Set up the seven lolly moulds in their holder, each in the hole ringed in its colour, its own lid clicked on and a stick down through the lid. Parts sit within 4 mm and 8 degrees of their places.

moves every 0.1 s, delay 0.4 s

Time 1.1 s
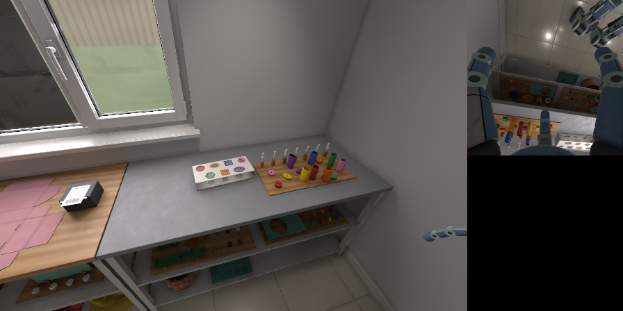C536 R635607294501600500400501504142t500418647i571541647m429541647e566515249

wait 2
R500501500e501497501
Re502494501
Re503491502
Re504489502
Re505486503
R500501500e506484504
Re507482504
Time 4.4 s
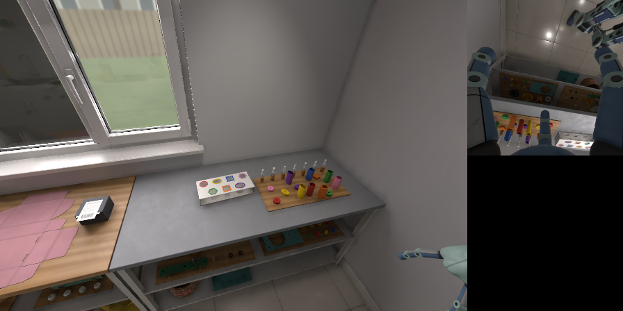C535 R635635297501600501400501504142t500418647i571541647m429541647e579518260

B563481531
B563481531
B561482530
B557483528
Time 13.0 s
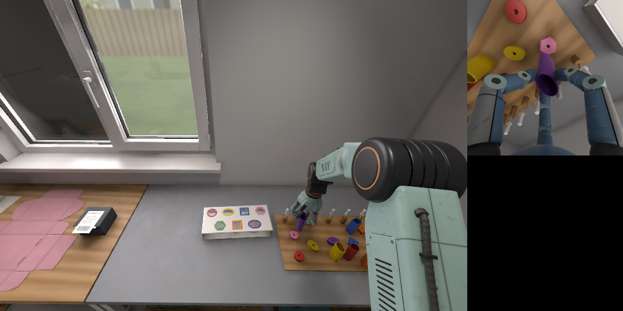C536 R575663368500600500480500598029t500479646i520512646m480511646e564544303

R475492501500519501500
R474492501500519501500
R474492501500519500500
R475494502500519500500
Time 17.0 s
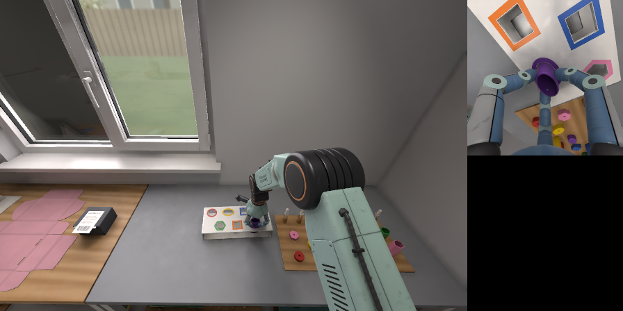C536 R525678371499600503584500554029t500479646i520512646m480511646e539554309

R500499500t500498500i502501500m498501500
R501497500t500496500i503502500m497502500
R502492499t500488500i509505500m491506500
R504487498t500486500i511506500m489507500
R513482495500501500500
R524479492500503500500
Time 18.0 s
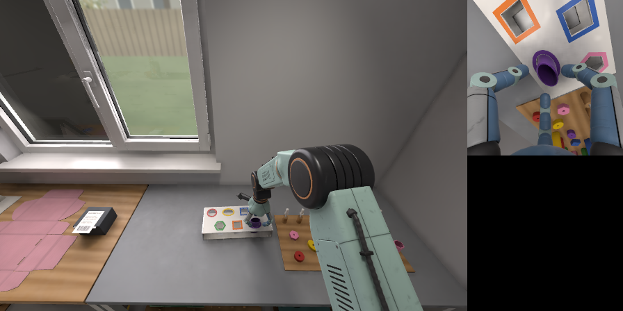C536 R528672370499600503584499554057t500464646i531518647m469518646e541550307

R550494481499508499500
R551495482499508500500
R551497482499509500500
R550499482499509499500
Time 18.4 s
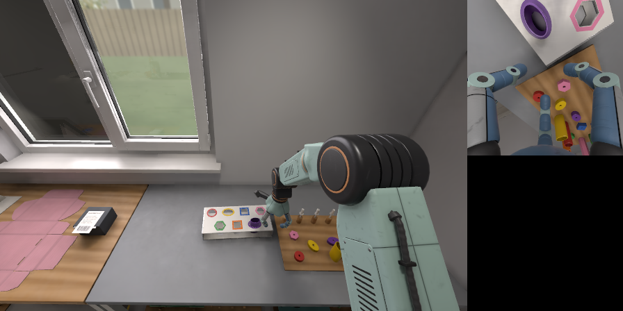C536 R546665364499600502589500545060t500462646i533519646m467519646e550541301

R551501482499509499500
R550502482499509499500
R550504482499508499500
R549506483499508499500
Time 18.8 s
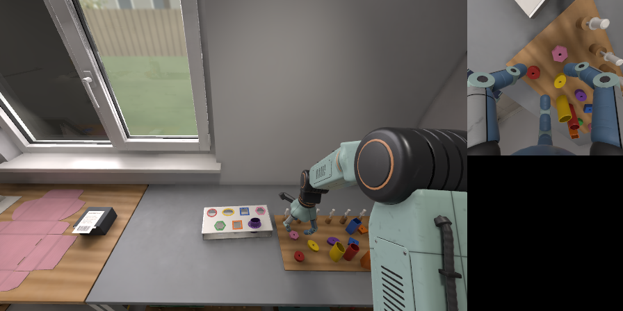C536 R568663356499600502594501533060t500462646i533519646m467519646e561537296

R544508484499506499500
R537509487500504499500
R524509491
R512508495
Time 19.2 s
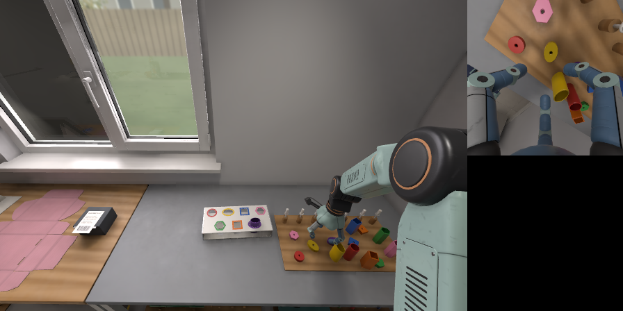C536 R590664348499600501598500520060t500462646i533519646m467519646e571536293

R505505498
hold
R500500500500501500500
hold
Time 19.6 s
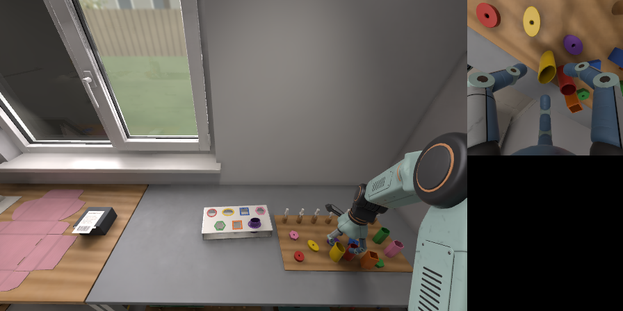C536 R606667342500600500599500514060t500462646i533519646m467519646e580538293

R500501501t500504500i496498500m504498500
R500505501
R500509501500501500500t500504500i496498500m504498500
R500514500t500504500i496498500m504498500
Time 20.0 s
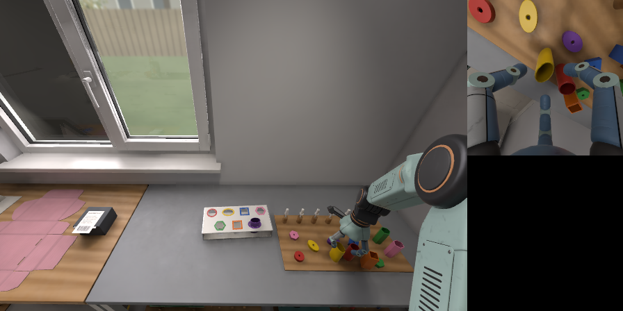C536 R607669341500600500599500513060t500462646i533519646m467519646e581539293

R500516500t500504500i496498500m503498500
R500514500t500504500i496498500m503498500
R500509500t500504500i496498500m503498500
Rt500504500i496497500m503498500
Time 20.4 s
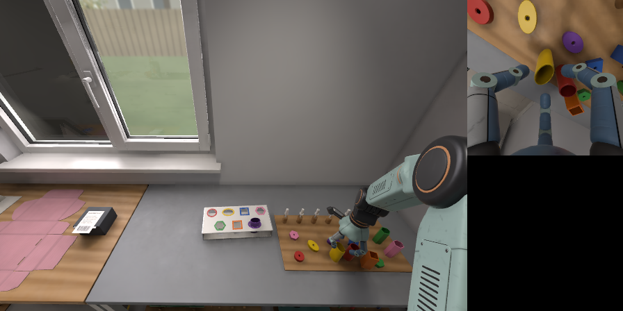C536 R607671342500600500599500512052t500466646i530517646m471517646e581540294

R500501500t500504500i496497500m503498500
Rt500504500i496497500m503498500
Rt500504500i496498500m503498500
Rt500504500i496498500m503498500
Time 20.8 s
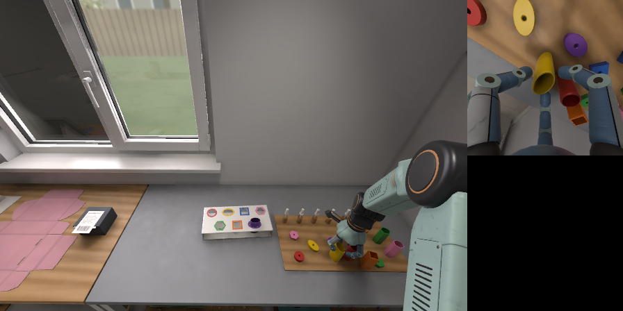C536 R607676342500600500599500512043t500471646i525515646m474515646e583544297

Rt500499500i499500500m500499500
Rt500503499i495497498m504497498
Rt500506497i491495495m508495496
R500499500t500508497i490494495m510495496
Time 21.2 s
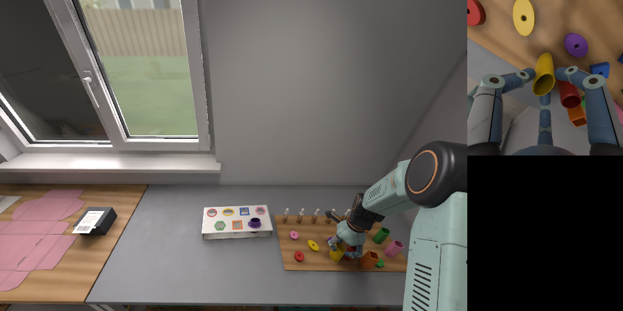C536 R607677342500600500599500512033t500476646i521512647m478513646e583544297

R499495501i492495496
R495489502500499500500
R486482506500497500500m508495497
R476477510499495500500i493494497
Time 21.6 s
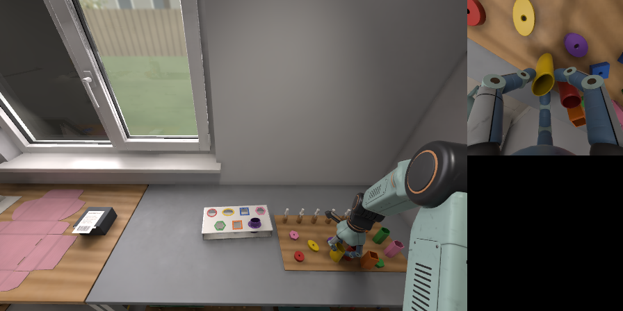C536 R607677342500600500599500512030t500477646i518511646m479512646e583544297

R466477514499490500500
R459479517500485500500
R457481518500483501500
R456484519500482501500
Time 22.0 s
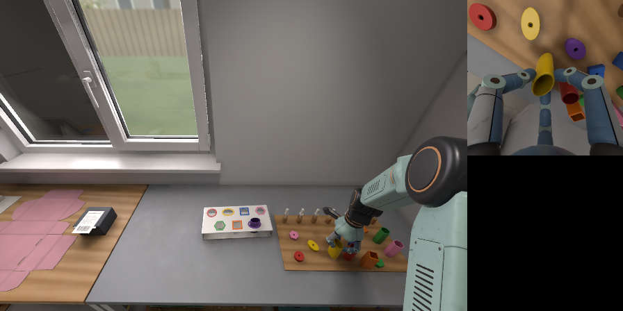C536 R603671344500600500599500515030t500477646i518511646m480512646e580541296

R456487519500481501500
R456488519500481501500
R456489519501481501500m506494497
R455490519501481501500
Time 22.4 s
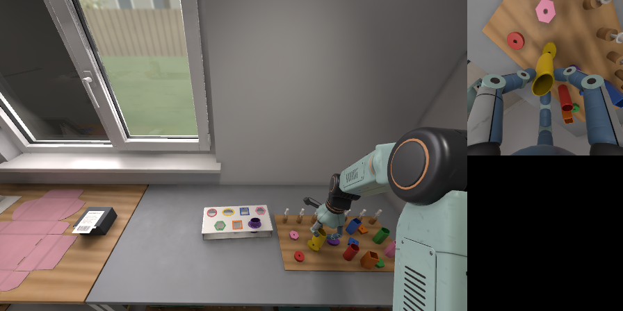C536 R586662351500600500593500537030t500477646i519510646m480512646e570536294

R455491518500481500500
R455492519500481500500
R455493519500481501500
R455494519500481501500
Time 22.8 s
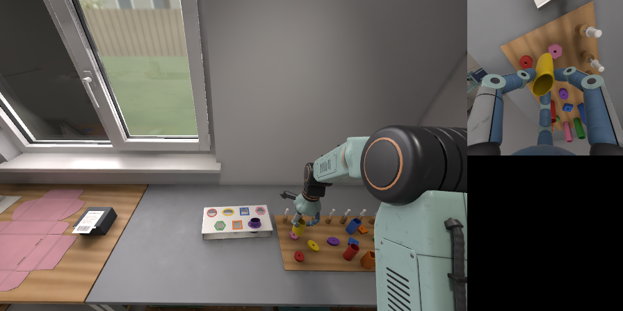C536 R566657359500600500579500562030t500477646i519510646m480512646e560535295

R455495519500481501500
R454495520501481501500
R455497519501482501500
R455498519500482500500
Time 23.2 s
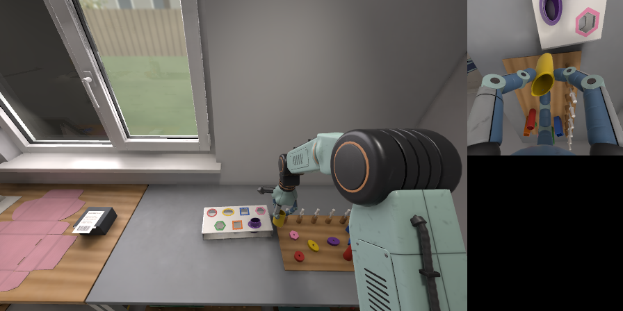C536 R546653367500600500558500582030t500477646i519510646m480512646e551538298

R455500519500481500500
R454501520501481501500
R454504520501482501500
R454507519501484501500
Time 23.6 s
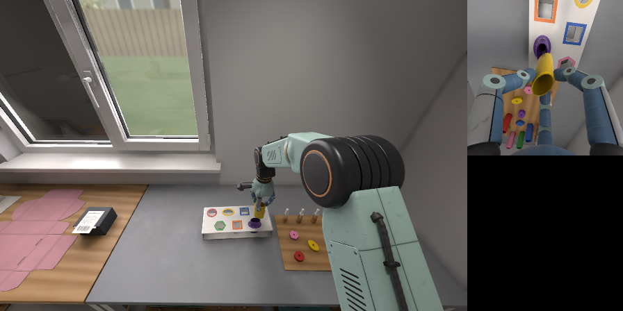C536 R529651375500600500536500593030t500477646i519510646m480512646e542543302

R459513517500488501500
R467517514500492500500
R480516509
R492512504501499501500
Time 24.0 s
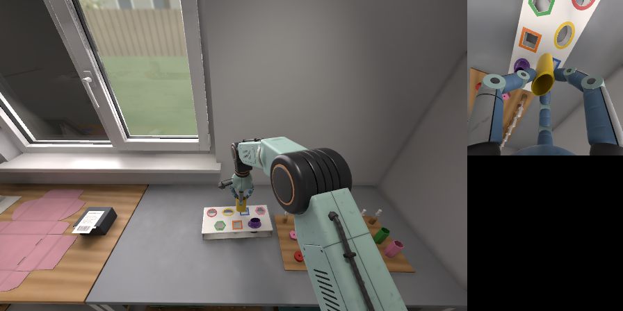C536 R506652384500600500505500600030t500477646i519510646m480512646e532553308

R498507500
Rt500508497i494494497m506494498
R500500500
hold
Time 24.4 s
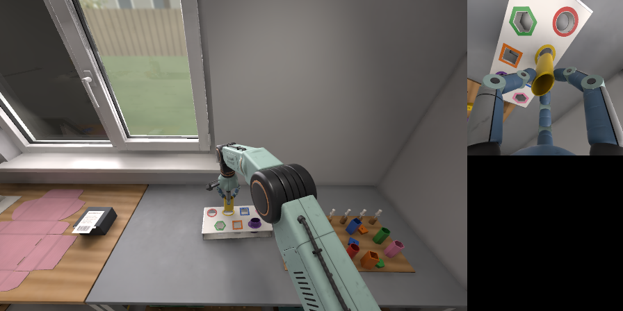C536 R494658389500600500495500600030t500477646i519510646m480512646e525567312

hold
R500503500499501499500
R499506501497503499500
R499507501
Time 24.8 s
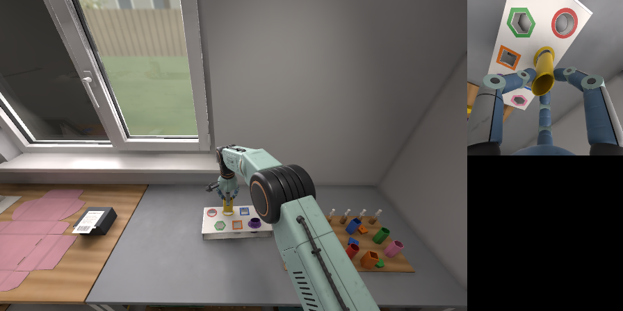C536 R494660389499600501495499600030t500477646i519510646m479512646e524567313

R500507501
R500507500
R500509500
R500512500t500509496m506493496
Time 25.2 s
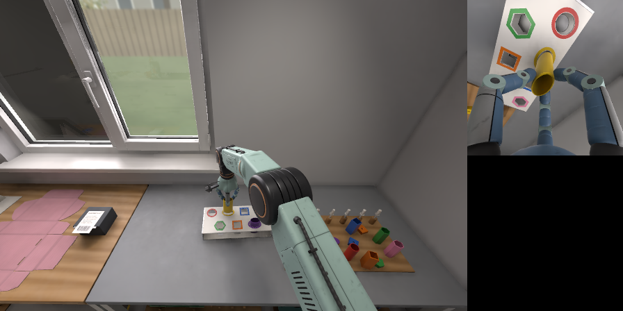C536 R494661389500600498498502600030t500477646i519510646m479511646e524570314

R500515500
R500518500
R500520500
R500518500
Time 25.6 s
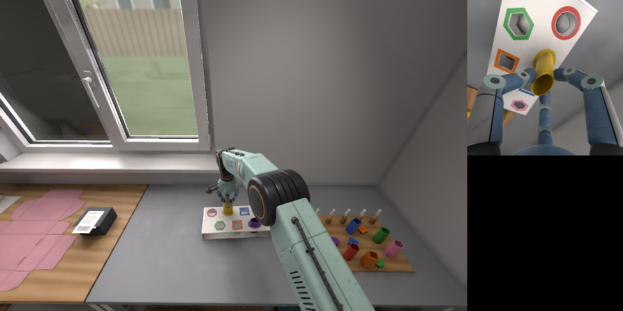C536 R494665389500600498498502600030t500477646i519510646m479511646e523572315

R500516500
R501512500
R501508500
R500504500
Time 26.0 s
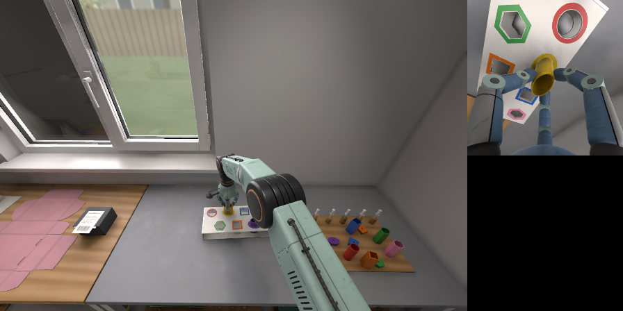C536 R494673389500600498498502600030t500477646i519510646m479511646e523576316

hold
hold
R500501500t500504499i497497499m503497499
R500500500t500500501i500500501m501500500
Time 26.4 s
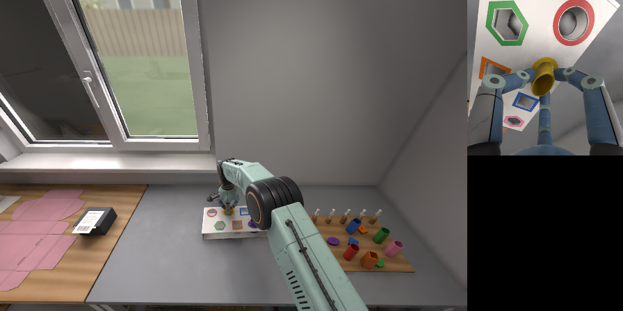C536 R494677389500600498498502600030t500477646i519510646m480511645e523579317

R500499500t500498500i502501500m498501500
R500497500t500496500i504502500m496502500
R501492499t500490499i511507499m490505500
R503486498t500490500i511507500m491506501
R512479495
R523475492500499500500
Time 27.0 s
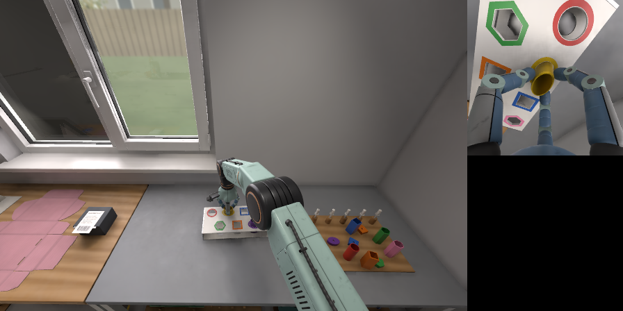C536 R494677389500600498498502600033t500474647i520511646m478512646e523579317

R535475487500497500500
R544478483500496500500
R549483482500496500500
R550488481500496499500
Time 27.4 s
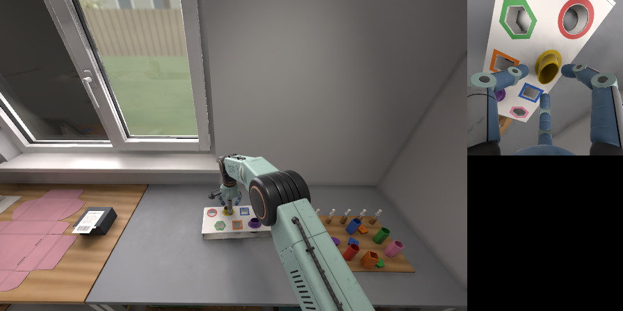C536 R497670388500600498498502600055t500464646i531518646m469518646e524573315

R550492481499496499500
R551494481499496500500
R551496481500496500500
R551497480500495500500
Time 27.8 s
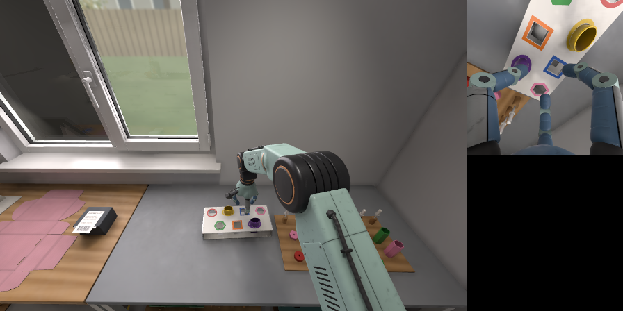C536 R517661381500600499492501600057t500464646i532518646m469518647e534556310

R551498480500495499500
R551499481500496499500
R551500481500496500500
R551501481499496500500
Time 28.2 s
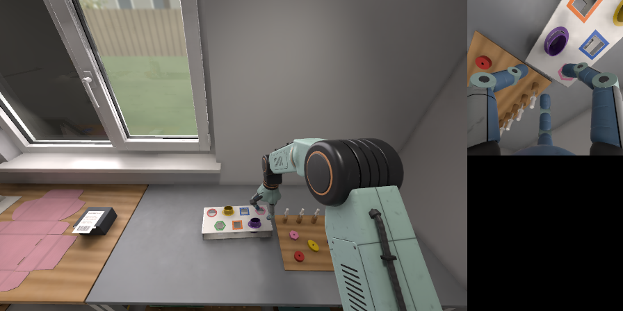C536 R539659372500600499486501599057t500464646i532518646m469518647e545546305

R551502481500495499500
R551503480500495499500
R551504480500496500500
R551505481500496500500
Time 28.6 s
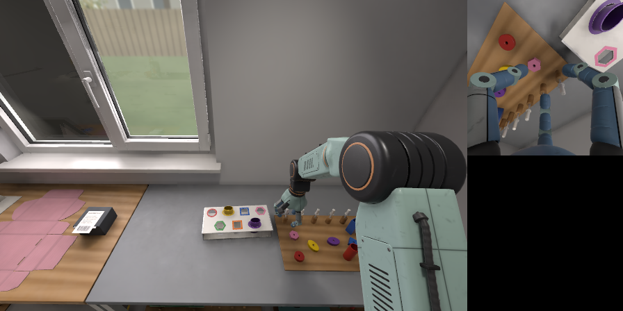C536 R561659364499600500479500598057t500464646i532518646m469518647e556540300

R551506481500496499500
R551506481500495499500
R551507481500496499500
R549509481500497500500
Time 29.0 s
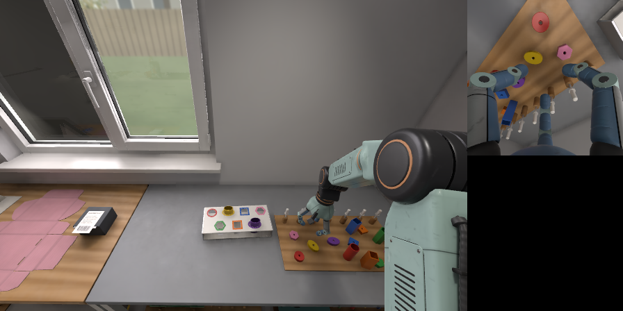C536 R584660355499600500472500596057t500464646i532518646m469518647e567537296

R544510483500497500500
R538511486
R525510491
R514508495
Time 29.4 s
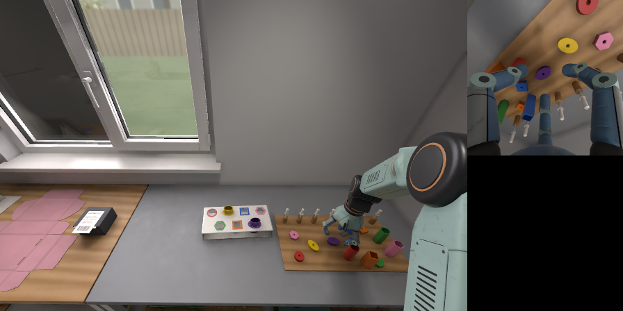C536 R606663347500600500466500594057t500464646i532518646m469518647e578538294

R505504498
hold
hold
R500500500
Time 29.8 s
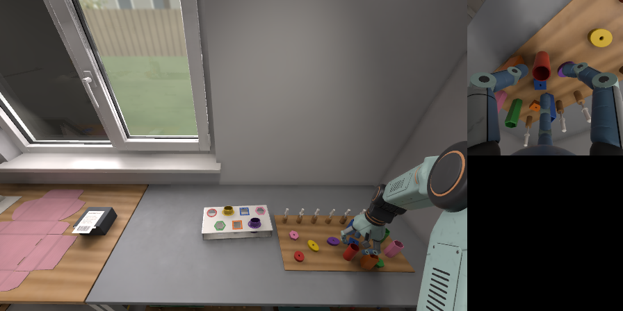C536 R620668342499600500464500593057t500464646i532518646m469518647e587542293

R500501500t500504500i496498500m504497500
R500505500
R501509499t500504500m504498500
R501514499t500504500i496498500m504498500
R500516500t500504500m504498500
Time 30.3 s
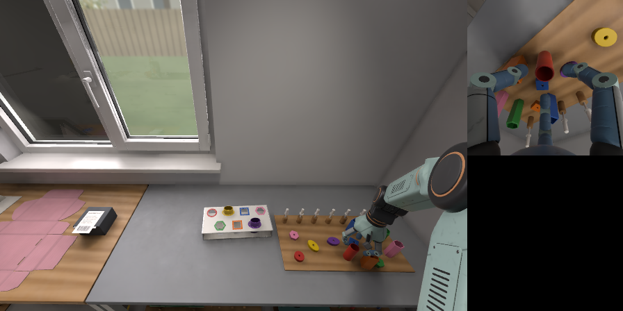C536 R621669342500600500464500593056t500464646i532518646m469518647e588542293

R500513500t500504500i497498500m504498500
R500509500t500504500i497498500m504498500
R500505500t500504500i497498500m504498500
Rt500504500i497498500m504497500
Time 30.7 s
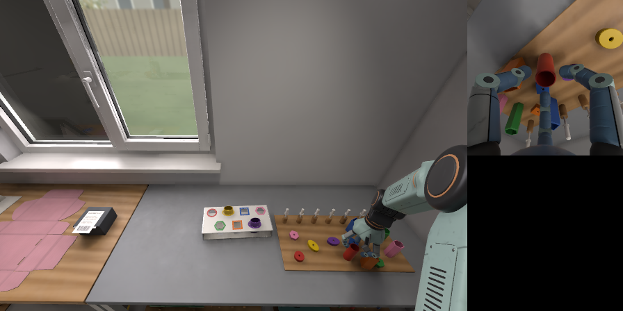C536 R621673341500600500464500593045t500470646i527515646m474515647e589544295

Rt500504500i497498500m504497500
Rt500504500i497498500m504497500
Rt500499500i496498500m501500500
Rt500502499i498499499m503498498
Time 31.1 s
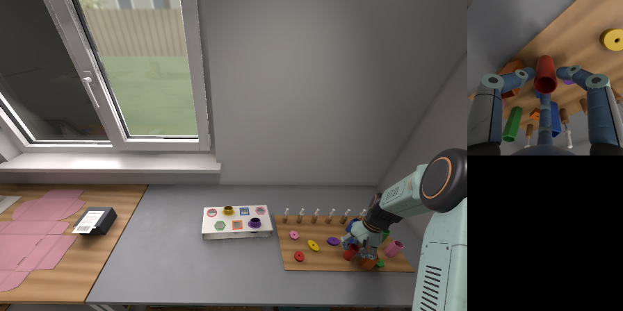C536 R621677341500600500464500593035t500475646i523513646m479512647e590547296

Rt500506497i494497497m508496496
hold
R499499500t500505498
R497495501i494496498
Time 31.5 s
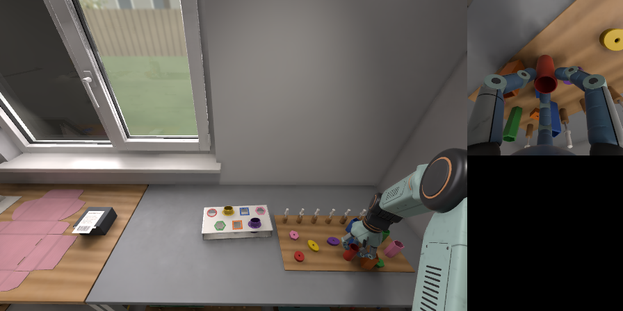C536 R621677341500600500464500593031t500476647i521512647m480511647e590547296

R493491502m507496497
R482486506
R470483509
R461481512
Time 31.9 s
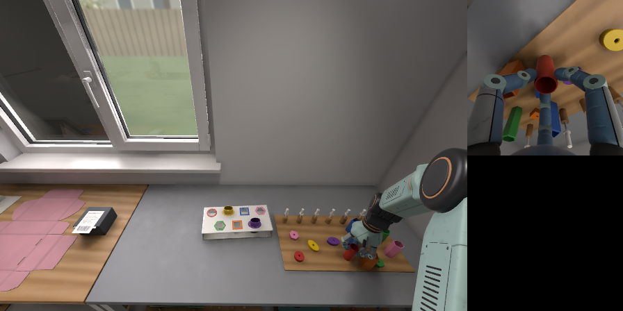C536 R621676341500600500464500593029t500478646i521512646m481511646e590547296

R455482514
R452483516
R451484516
R450485515
